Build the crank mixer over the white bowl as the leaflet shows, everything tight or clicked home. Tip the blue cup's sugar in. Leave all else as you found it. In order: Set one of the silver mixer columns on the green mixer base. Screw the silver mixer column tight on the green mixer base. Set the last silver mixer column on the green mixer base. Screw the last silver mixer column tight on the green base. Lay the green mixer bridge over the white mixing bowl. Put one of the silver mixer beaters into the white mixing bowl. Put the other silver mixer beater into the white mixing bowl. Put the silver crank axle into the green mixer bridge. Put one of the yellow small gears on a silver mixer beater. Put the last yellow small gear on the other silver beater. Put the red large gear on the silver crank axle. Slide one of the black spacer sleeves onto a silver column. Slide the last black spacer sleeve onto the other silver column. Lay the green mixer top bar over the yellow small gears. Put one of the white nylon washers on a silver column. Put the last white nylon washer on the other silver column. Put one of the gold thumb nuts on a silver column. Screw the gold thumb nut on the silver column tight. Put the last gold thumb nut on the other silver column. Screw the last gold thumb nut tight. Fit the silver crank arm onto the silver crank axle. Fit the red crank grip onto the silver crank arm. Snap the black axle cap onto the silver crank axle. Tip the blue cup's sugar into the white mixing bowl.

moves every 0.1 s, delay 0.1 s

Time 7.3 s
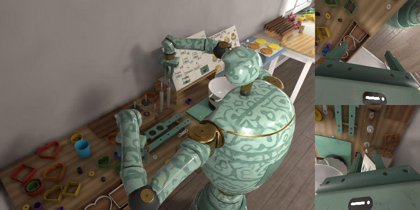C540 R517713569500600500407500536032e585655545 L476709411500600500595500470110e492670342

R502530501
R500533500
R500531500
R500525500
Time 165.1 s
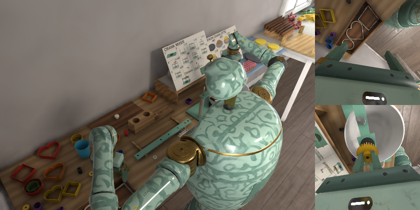C540 R613714586500600500568500427023e655667528 L456709389500600500596500471110e473670320

hold
hold
hold
R499500499
R499502499
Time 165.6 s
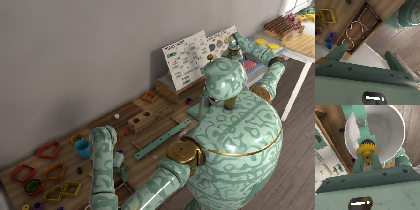C540 R613715587500600500568500427023e655667528 L456709389500600500596500471110e473670320

R500503500
R500504500
R500504500
R500502499500500501500
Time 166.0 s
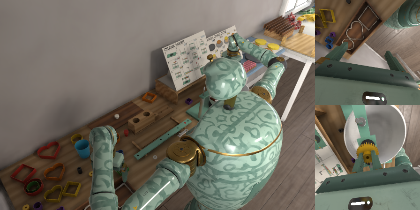C540 R613717587500600500569500427023e655668528 L456709389500600500596500471110e473670320

hold
hold
hold
R500508500
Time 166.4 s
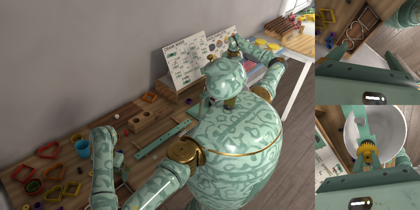C540 R613717586499600500569501427023e655668528 L456709389500600500596500471110e473670320

R500516500
R500520500
R500520500
R500515499
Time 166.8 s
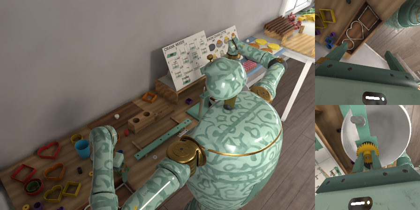C540 R613725586500600500569500427023e655669528 L456709389500600500596500471110e473670320

R500509499
R500504500
hold
hold
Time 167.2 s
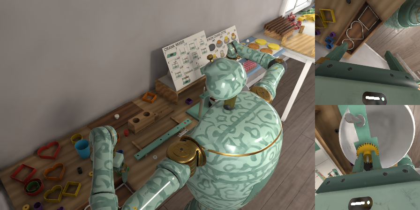C540 R613728586500600501569501427023e655670528 L456709389500600500596500471110e473670320

hold
R500500500
R500500500500500500519
hold
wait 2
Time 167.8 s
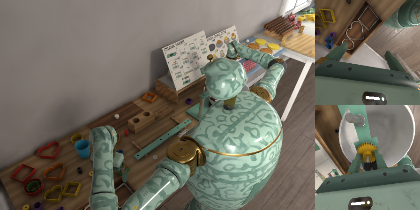C540 R613728586500600500569500427039e655670528 L456709389500600500596500471110e473670320

R500498500
R500490499
R500481499
R499469497
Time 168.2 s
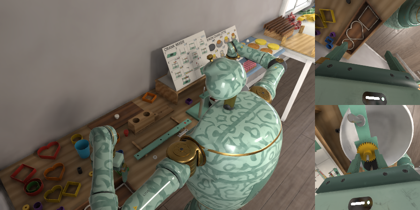C540 R613725586500600500568500427042e655670528 L456709389500600500596500471110e473670320

R495463491
R484473477500499500500
R475487464499498500500
R471495458499498499500
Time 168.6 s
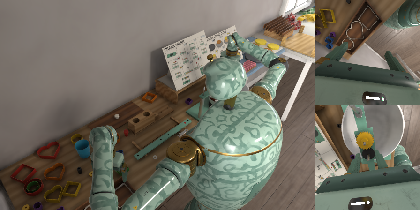C540 R608713579499600501569501428042e656668527 L456709389500600500596500471110e473670320

R470497457
R470498457499498500500
R470497456
R470497456499498500500e493492504
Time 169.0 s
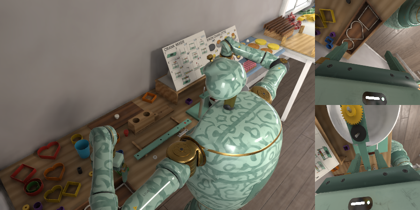C540 R595711561500600501571501430042e657669526 L456709389500600500596500471110e473670320

R470497456499498500500e489490506
R470498456e485490508
R470501456499498500500e481491511
R470505457e478490512
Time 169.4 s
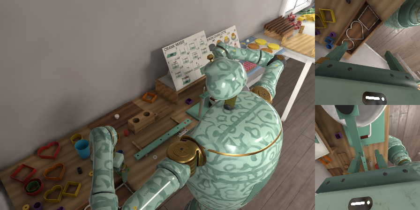C540 R583710544500600501572501431042e653665529 L456709389500600500596500471110e473669320

R471510459
R472518460499498500500
R473525462
R474527463499499501500
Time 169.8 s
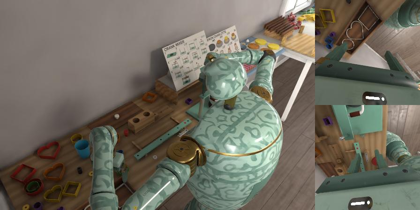C540 R569716524501600501575500433042e641661535 L456709389500600500596500471110e473669320

R474527463499499501500e460503513
R474528463500498501500
R474528463
R474528463499499500500
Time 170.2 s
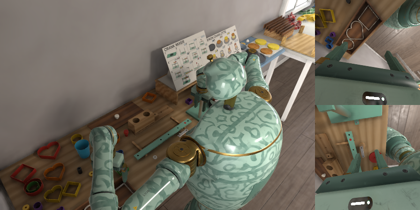C540 R559727510500600501576501435042e623663541 L456709389500600500596500471110e473670320

R474527463499498500500
R474528462500498501500
R474528463500498501500
R474527463e448521488
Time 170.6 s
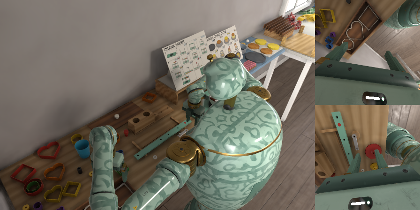C540 R546741492500600501577500437042e599670541 L456709389500600500596500471110e473670320

R474528463499499501500e449520483
R474528463500498501500e452522480
R474527463
R474527463499499501500
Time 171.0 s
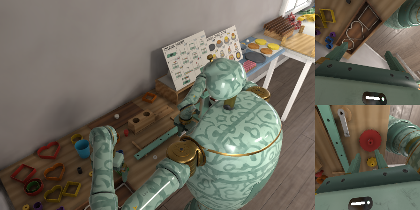C540 R534753475500600501579500438042e576679534 L456709389500600500596500471110e473670320

R474527463499498501500
R476526465
R479522469500499501500
R485516478
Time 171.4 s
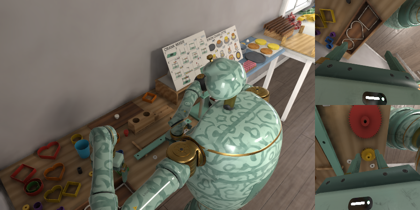C540 R525763462501600500580500440042e560690522 L456709389500600500596500471110e473670320

R491511486
R495505493
hold
hold
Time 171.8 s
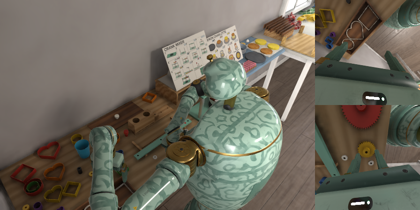C540 R520768455500600500580500440042e555694515 L456709389500600500596500471110e473670320

hold
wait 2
R501501500
hold
hold
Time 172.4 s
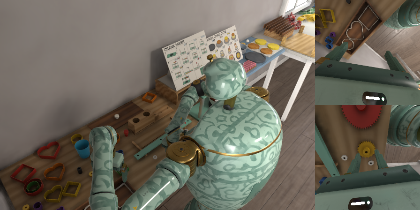C540 R520768455500600500580500440042e555695515 L456709389500600500596500471110e473670320

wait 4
R497507500500499500497
R494514500500499500496
R496517500500500500500
R499517500
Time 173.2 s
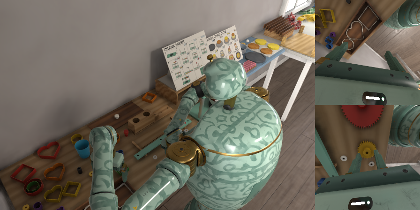C540 R519771455500600500581500441038e555696514 L456709389500600500596500471110e473670320

R500515500
R500511499
R500506499
hold
